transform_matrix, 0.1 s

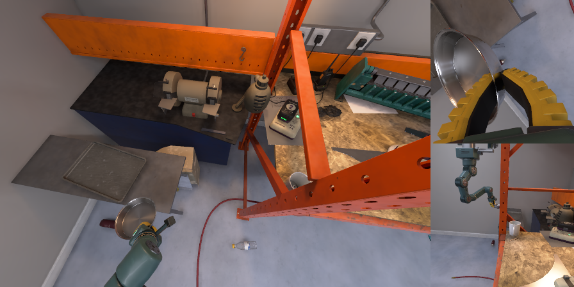R 193 250 266, 17 39 -91, -37 -83 -42, 1. Base. Head 10 62. Camera 263 11 892, 46 8 -88, 17 -98 0
matrix: 0.914 -0.369 0.169 0.193 -0.406 -0.829 0.385 0.250 -0.002 -0.421 -0.907 0.266; gripper: 0.001
base: 0.000 0.000 0.000
head: 0.176 1.084

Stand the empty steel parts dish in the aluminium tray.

matrix: 0.914 -0.368 0.171 0.193 -0.406 -0.827 0.390 0.251 -0.002 -0.425 -0.905 0.267; gripper: 0.000
base: 0.000 0.061 0.000
